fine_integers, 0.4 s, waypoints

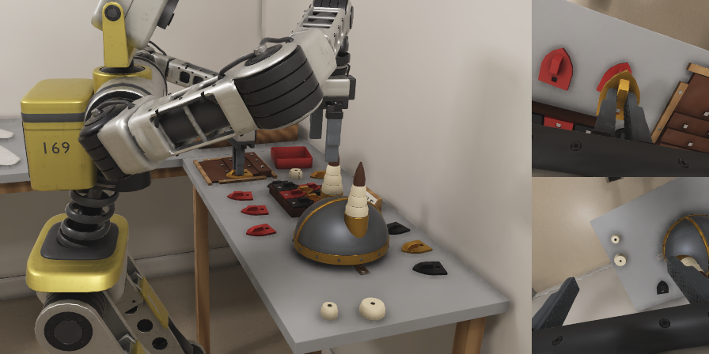R 379 -140 334, 0 0 -100, 0 100 0, 110. L 286 409 80, -1 -2 -100, -26 96 -1, 11. Base. Camera 146 -1084 651, 13 92 -37, 99 -13 2
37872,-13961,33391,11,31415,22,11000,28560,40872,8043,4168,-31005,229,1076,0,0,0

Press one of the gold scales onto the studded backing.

37875,-13954,33395,9,31410,9,11000,26830,56814,7032,3251,-31049,70,0,0,3,2
